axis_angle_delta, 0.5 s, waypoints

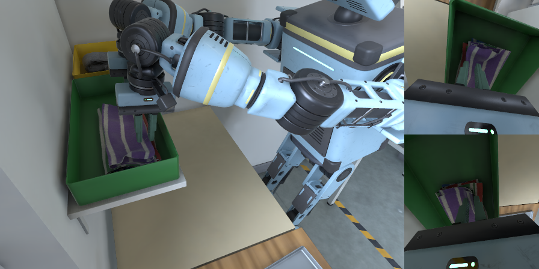R 632 -86 1190, 14 1 -99, -99 0 -14, 13. L 632 88 1193, 15 0 -99, 99 0 15, 15. Base. Camera 669 521 1553, -29 -71 -65, -93 36 1

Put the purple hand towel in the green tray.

right position: -0.8 0.0 3.0; rotation: -0.09 -1.00 0.02 1.8; gripper: 2.1
left position: -0.9 0.1 3.0; rotation: 0.13 -0.99 -0.03 2.0; gripper: 2.1
base: 0.0 0.0 0.0
